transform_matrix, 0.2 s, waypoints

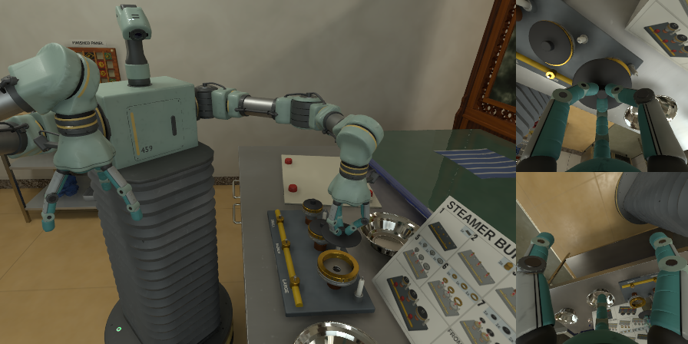R 368 -266 316, 0 0 -100, 0 100 0, 142, tips 0 -82 147, 71 41 147, -71 41 147. L 634 187 182, -1 0 -100, 93 38 -1, 12, tips 0 14 146, 13 -7 146, -12 -7 146. Base. Camera 919 -395 641, -63 63 -45, 70 72 2
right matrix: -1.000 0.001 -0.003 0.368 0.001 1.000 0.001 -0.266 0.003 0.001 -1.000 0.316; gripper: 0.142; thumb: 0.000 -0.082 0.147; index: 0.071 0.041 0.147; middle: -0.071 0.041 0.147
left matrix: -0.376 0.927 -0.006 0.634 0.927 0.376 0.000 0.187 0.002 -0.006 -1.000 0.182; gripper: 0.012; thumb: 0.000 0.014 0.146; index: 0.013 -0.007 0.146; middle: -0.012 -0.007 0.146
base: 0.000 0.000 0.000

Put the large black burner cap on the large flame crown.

right matrix: -1.000 0.000 -0.003 0.367 0.000 1.000 0.003 -0.266 0.003 0.003 -1.000 0.316
left matrix: -0.376 0.927 0.002 0.652 0.927 0.376 0.001 0.163 0.000 0.002 -1.000 0.150; gripper: 0.000; thumb: 0.000 0.001 0.139; index: -0.005 0.003 0.135; middle: 0.006 0.003 0.135
